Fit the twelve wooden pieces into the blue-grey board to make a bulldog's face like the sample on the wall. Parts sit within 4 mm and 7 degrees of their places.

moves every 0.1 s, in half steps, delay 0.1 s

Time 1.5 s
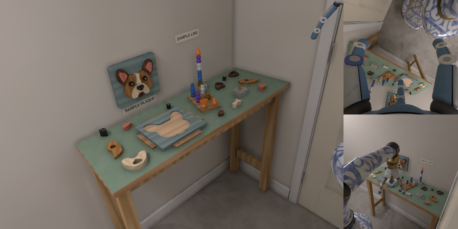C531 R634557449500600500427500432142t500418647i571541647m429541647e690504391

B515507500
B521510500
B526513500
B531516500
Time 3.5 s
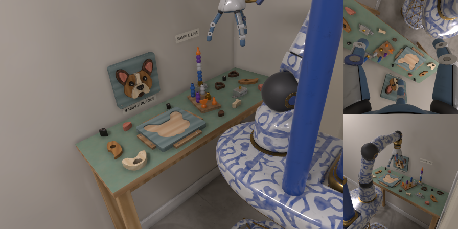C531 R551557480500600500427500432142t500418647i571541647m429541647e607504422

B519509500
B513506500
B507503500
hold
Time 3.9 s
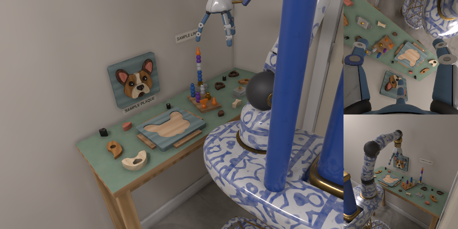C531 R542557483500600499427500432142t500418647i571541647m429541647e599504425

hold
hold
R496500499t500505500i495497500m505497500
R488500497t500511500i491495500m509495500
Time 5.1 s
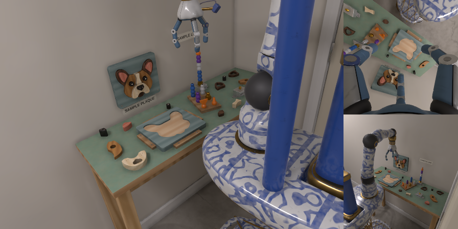C531 R515559476501600499422500438100t500438647i548528647m451528647e576497424

R386560468500510502500t500508500i496498500m504498500
R388576469502510502500t500509500i496498500m504498500
R388594471502508502500t500509500e360522448
R388606471500508502500t500498500
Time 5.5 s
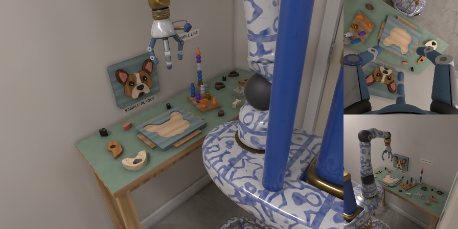C531 R490571469501600500418501443082t500448647i541524647m459524647e549496416

R388616471500508502500t500506499i488493498m512493498
R390624471502510502500t500502500i499499500m501499500
R390626469502510502500t500506499i495497499m505497499e385572484
R389626467499508504500t500502500i505503500m495503500e390582487
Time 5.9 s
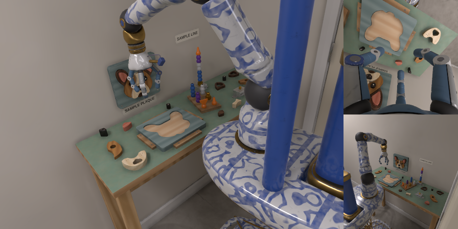C531 R466595463502600500414501448067t500453646i533520646m466520646e519506409

R388620469499508504500i504502500m496502500
R390612471501508504500
R398598471501508504500
R408584473499508504500
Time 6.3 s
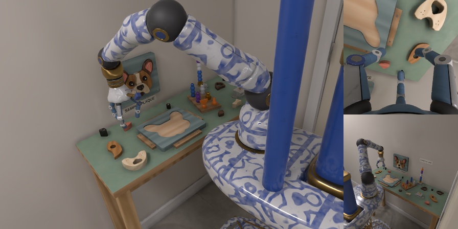C531 R442621457501600500411501454072t500455646i538522646m462522646e497525407

R427566479500506502500
R448550486500504502500
R471532493e482536500
R488518497
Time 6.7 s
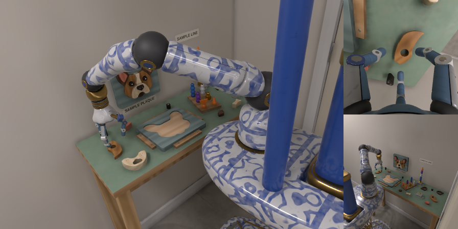C531 R426636452502600500409502458073t500455646i538522646m461522646e487541409

R496508499
hold
hold
hold
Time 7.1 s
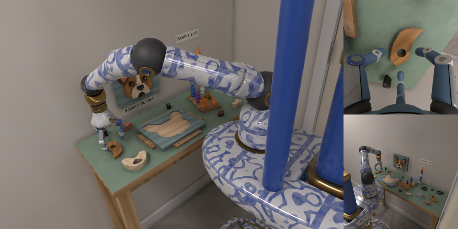C531 R425638452501600500409501458073t500455646i538522646m461522646e485544409

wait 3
R500502500
R500506502
R500512502500502502500
R498516502
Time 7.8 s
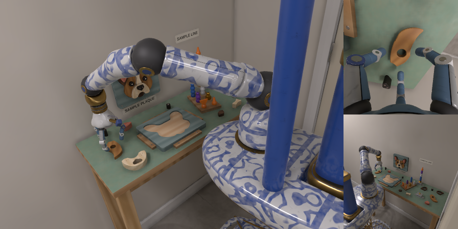C531 R424639452500600500409500458073t500455646i538522646m461522646e485544409

R500518500
R500518500
R500514500
R500508500
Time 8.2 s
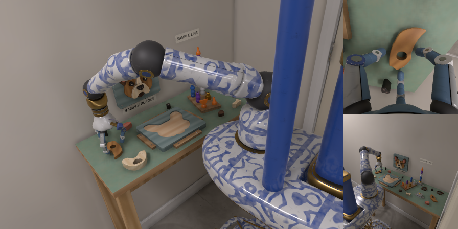C531 R424643452500600500409500458073t500455646i538522646m461522646e484546410

R500504500
hold
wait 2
Rt500505500i495497500m505497500
Rt500511500i490495500m510495500
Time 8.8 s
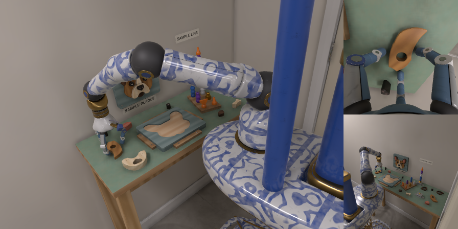C531 R424644452500600500409500458073t500455646i538522646m461522646e484546410

Rt500512500i490494500m510494500
Rt500504500i497498500m503498500
Rt500503499i495497499m505497499
Rt500506498i492495497m508495497
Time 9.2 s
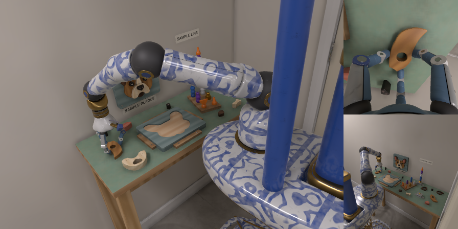C531 R424644452500600500409500458055t500465647i531518647m469518647e484546410

R504496501i491495497
R507488504500498500500t500508498i492494498m507495498
R519472508500494500500m506496499
R537454519500490500500i494494499
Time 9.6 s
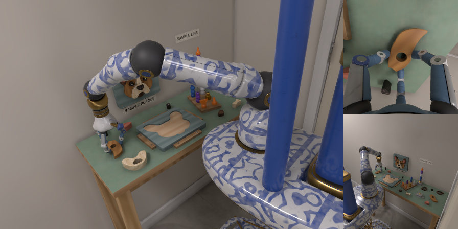C531 R425643453500600500409500458051t500465646i528517646m472517645e485545410

R559444528500486500500
R581448539500480498500e540434505
R594462546500476498500e542436512
R602482550500474498500i494493497m505495498e540444521
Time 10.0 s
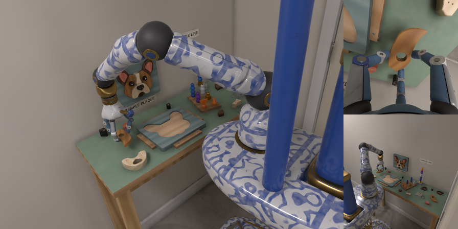C531 R437633458499600500414499449051t500465646i528517646m472517646e491533410

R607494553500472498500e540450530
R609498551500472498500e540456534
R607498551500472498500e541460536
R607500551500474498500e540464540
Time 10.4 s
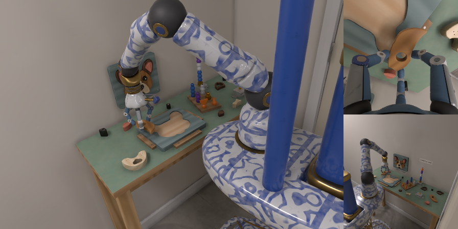C531 R459631469499600500426499433051t500465646i528517646m472517646e501521416

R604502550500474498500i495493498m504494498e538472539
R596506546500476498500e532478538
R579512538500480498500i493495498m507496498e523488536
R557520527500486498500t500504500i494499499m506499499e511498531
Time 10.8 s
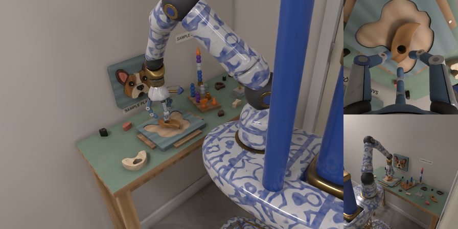C531 R481631479499600500440500420040t500471645i525512644m475512644e509515425

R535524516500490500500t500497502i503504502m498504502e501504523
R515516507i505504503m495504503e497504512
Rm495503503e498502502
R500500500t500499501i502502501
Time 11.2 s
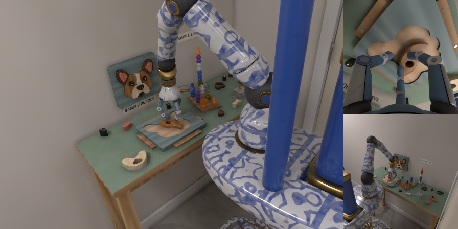C531 R490635483499600500447500415040t500471646i524513646m476514645e511515430

Rt500498500i502501500m498501500
R498496498t500493500i506504500m494504500
R495494495t500488500i511506500m489506500
R484488488502496502500t500488500i511507500m489506500
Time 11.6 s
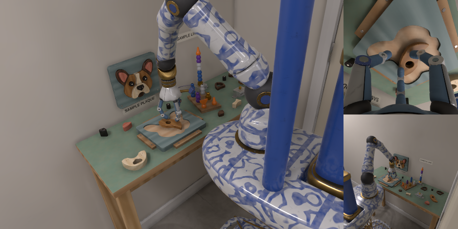C531 R490635483500600500447500415048t500468646i528516647m473516647e511515430

R473482482505494505500
R468484476505494505500
R470492477505496503500m498501500
R479498485503496503500
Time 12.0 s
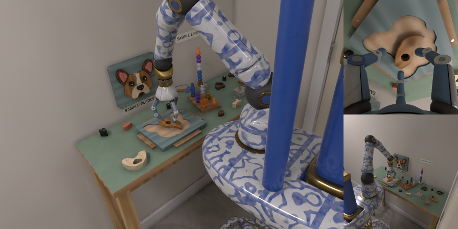C531 R485632479497600503450501414071t500456646i538522647m462522647e512513426

R489498493
R497498497
hold
hold
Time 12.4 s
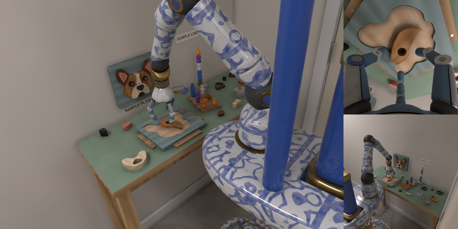C531 R482632477496600504451501413072t500456646i538522647m462522647e512512424

hold
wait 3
R500504500
R500510500500500498500
R498516502
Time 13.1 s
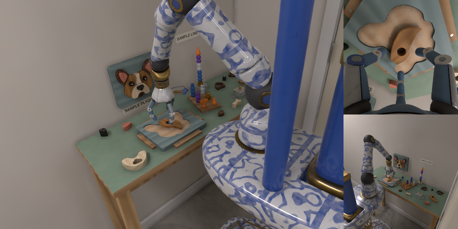C531 R482632477496600504451501413072t500456646i538522647m462522647e512512424

R498520502
R500522502
R500522500
R500518500
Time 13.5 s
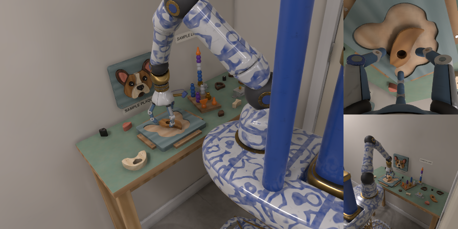C531 R482636477497600504451502413072t500456646i538522647m462522647e510514426

R500512500
R500506500
hold
hold
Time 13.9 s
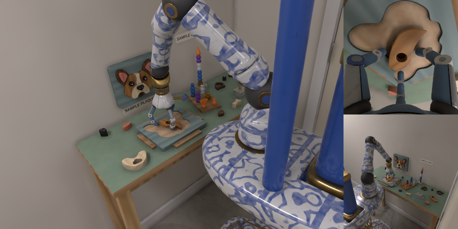C531 R482639477497600504451502413072t500456646i538522647m462522647e508516427

hold
Rt500505500i495497500m505497500
Rt500511500i490494500m510494500
Rt500512500i490494500m510494500
Rt500501500i498499500m502499500
Rt500504499i495497498m506497498
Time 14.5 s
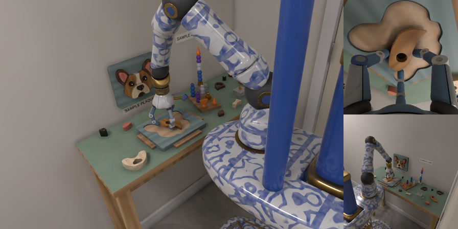C531 R482639477497600504451502413055t500464647i531518647m469518647e508516427

Rt500507498i491494497m509495497
R502496502
R505492505t500508498m507495498
R514484509498502498500e503496497
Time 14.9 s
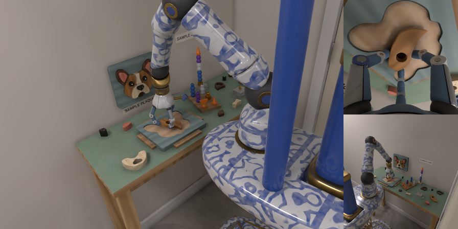C531 R482639477497600504451502413051t500465646i528517646m472517646e509516427

R527478516497504497500e508494500
R534482522495506497500
R535496524495506497500
R527506518497504497500
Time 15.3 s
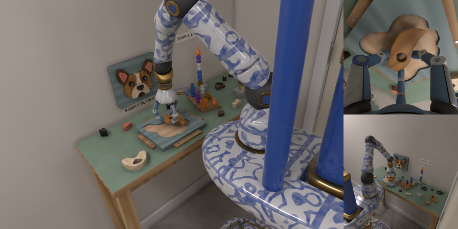C531 R487636480498600502449501414051t500465646i528517646m473517646e510514428

R515510507497502497500i494494498m505494498
R507508504498502498500
hold
R500502500
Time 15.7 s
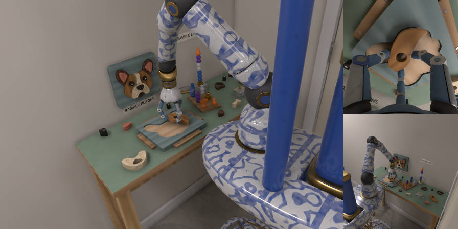C531 R491637483500600500447500415051t500465646i528517646m472516646e510516431

hold
Ri495493498
hold
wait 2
R500500500500498500500
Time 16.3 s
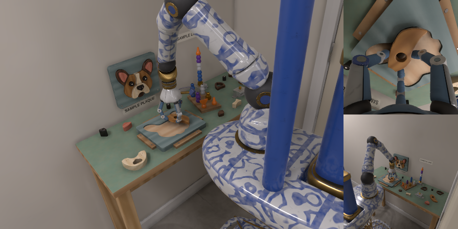C531 R491638483500600500447500415051t500465646i528517646m472516646e510516431

R498502498500494498500
R498504498500492498500
R498506498m504494499
R500506500
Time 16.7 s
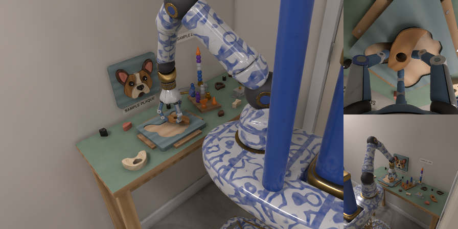C531 R490638482501600500450501413051t500465646i528517646m472516646e509516431

R500508500
R500508500
R500506500
R502504500
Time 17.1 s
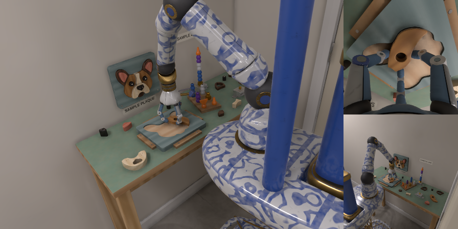C531 R490640482501600500450500413051t500464646i528517646m472516646e509517432

Ri496493499
hold
hold
Rt500504499i498497499m502497499
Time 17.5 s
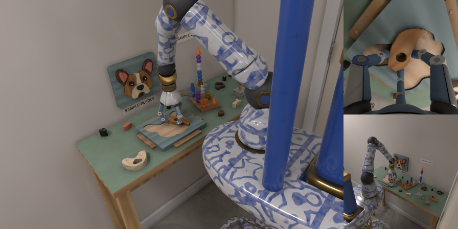C531 R490640482501600500450500413051t500464646i529516646m472516646e509517432

Rt500501500i500500499m499500500
Rt500499500i501501500
Rt500499500i501501500m498501500
Rt500498500i502501500m498501500
Rt500497500i503501500m497501500
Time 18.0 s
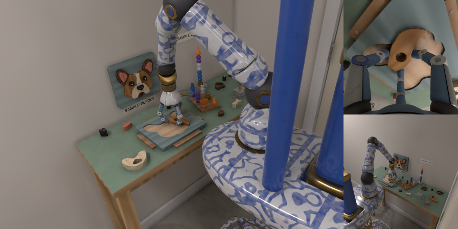C531 R490640482501600500450501413054t500462647i529518646m471517646e509517432

Rt500495500i506503500m494503500
Rt500497500m494503500
hold
Rm498502500
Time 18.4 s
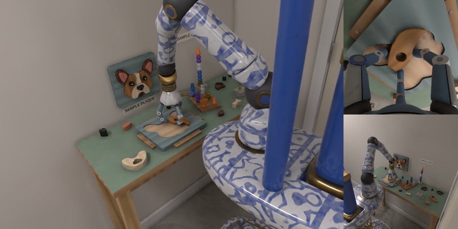C531 R490640482501600500450501413064t500458647i534520646m466519646e509517432

R502496502
R505488505
R517470514500502500500
R533448528500506500500
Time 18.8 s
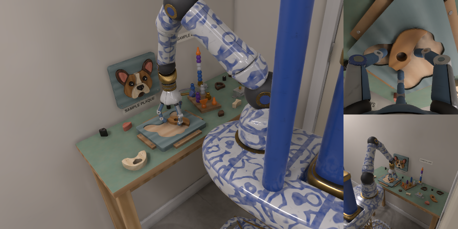C531 R491639483501600500450501413066t500458647i535521646m464521646e509516432

R553434549500508500500e536474504
R571432567500510500500e538476513
R585444579500512500500e537484529
R592464584500512500500e529498543
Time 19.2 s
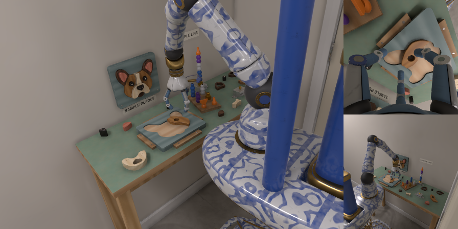C531 R501627492500600500446500416067t500458647i535521646m464521646e517511433

R594484585500512498500e520510556
R594496585500514498500e515518563
R596500585500514500500e516522567
R595500587500512500500e519528570
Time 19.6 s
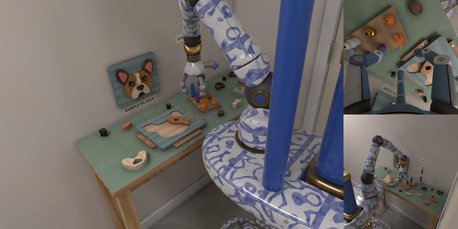C531 R522622510501600500438500422067t500458647i535521646m464521646e522512444

R595500587502512500500e523532571
R594502585502514500500
R594502585502514500500
R596500585502514500500
